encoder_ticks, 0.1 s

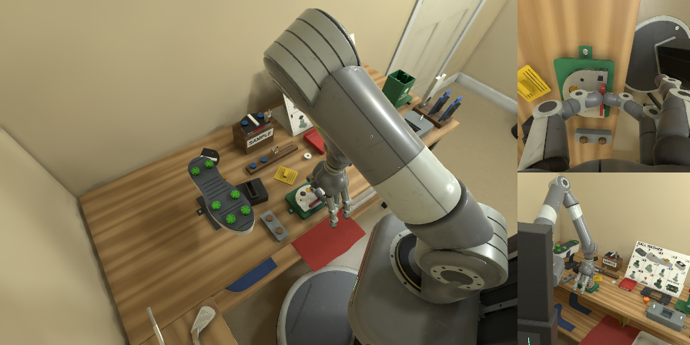R joints -2 50 -44 139 81 40 75, 316 -217 52, 3 2 -100, -89 45 -2, 0, tips 0 -14 158, 30 95 176, 0 8 160, -30 95 176. Torso joints 846. Base. Camera 271 315 875, 28 -52 -81, -88 -48 0
2029,2615,1543,3630,2968,2499,2906,0,0,-14,158,30,95,176,0,8,160,-30,95,176,846,0,0,2048

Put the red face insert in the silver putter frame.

2034,2623,1551,3631,2997,2499,2881,0,0,-9,155,30,95,176,0,0,155,-30,95,176,846,0,0,2048
